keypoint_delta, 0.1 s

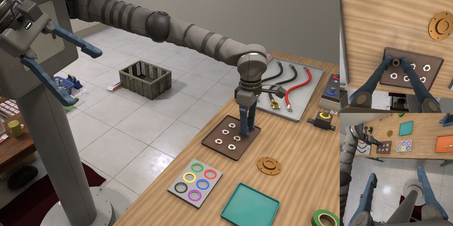R -197 279 511, 59 79 15, -28 38 -88, 124. L 260 593 693, 9 99 -7, -59 0 -81, 30. Camera 613, -1 60 80, 100 1 0

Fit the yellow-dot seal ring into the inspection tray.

R500500500 L500502500506500508494500492
